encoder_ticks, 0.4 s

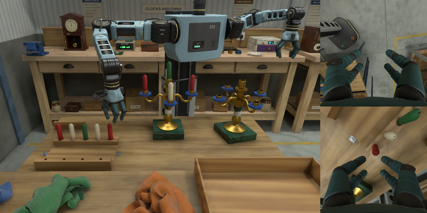R joints 84 122 -106 117 -97 70 -23, 230 -531 127, 0 0 -100, -94 -33 0, 32, tips 19 -24 131, 19 24 131, -19 24 131, -19 -23 131. L joints 76 121 -64 126 -76 97 63, 261 471 312, 0 0 -100, 57 82 0, 52, tips 19 34 131, 19 -34 131, -19 -34 131, -19 34 131. Torso joints 722. Base. Camera 1092 -750 574, -81 41 -42, 45 89 1
3003,3437,845,3383,943,2844,1783,32,19,-24,131,19,24,131,-19,24,131,-19,-23,131,2912,3421,1318,3484,1182,3149,2765,52,19,34,131,19,-34,131,-19,-34,131,-19,34,131,722,0,0,2048

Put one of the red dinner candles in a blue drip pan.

2993,3408,795,3343,933,2785,1777,32,19,-24,131,19,24,132,-19,24,131,-19,-24,131,2912,3421,1318,3484,1182,3149,2765,52,19,34,131,19,-34,131,-19,-34,131,-19,35,131,721,0,0,2048
